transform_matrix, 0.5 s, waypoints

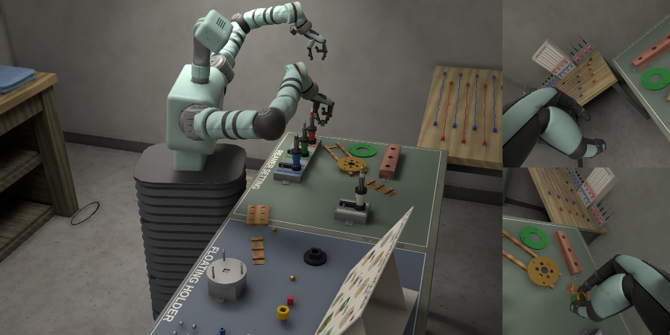R 472 -98 1127, 0 0 -100, 98 21 0, 5, tips 12 26 105, 14 49 106, 6 37 53. L 457 333 1207, 0 0 -100, -100 0 0, 19, tips 13 -17 105, 13 -62 105, 5 -36 62. Base. Camera 403 -1897 1952, -9 87 -49, 100 8 -3
right matrix: -0.212 0.977 0.000 0.472 0.977 0.212 -0.002 -0.098 -0.002 0.000 -1.000 1.127; gripper: 0.005; thumb: 0.012 0.026 0.105; index: 0.014 0.049 0.106; middle: 0.006 0.037 0.053
left matrix: 0.005 -1.000 -0.001 0.457 -1.000 -0.005 -0.002 0.333 0.002 0.001 -1.000 1.207; gripper: 0.019; thumb: 0.013 -0.017 0.105; index: 0.013 -0.062 0.105; middle: 0.005 -0.036 0.062
base: 0.000 0.000 0.000

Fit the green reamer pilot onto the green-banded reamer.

right matrix: -0.140 0.990 0.001 0.422 0.990 0.140 -0.005 0.006 -0.005 0.000 -1.000 1.127; gripper: 0.000; thumb: 0.013 0.035 0.102; index: 0.015 0.039 0.103
left matrix: 0.004 -1.000 0.000 0.457 -1.000 -0.004 -0.002 0.334 0.002 0.000 -1.000 1.207
